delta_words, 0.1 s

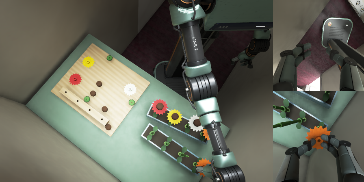R 313 935 -108, 1 100 0, 100 -1 -3, 12, tips 0 -15 145, 12 14 146, -12 13 146. L 646 1156 488, 3 100 0, -100 3 -3, 39, tips 0 29 145, 12 -28 147, -12 -28 147. Base. Camera 1168, 1 97 25, 100 -1 0

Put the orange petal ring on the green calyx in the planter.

R down 7 near 1 tipaway 0 close 12t500509497i500493497m500493498 L right 0 open 1t500501501i500500500m500500500 B500500500
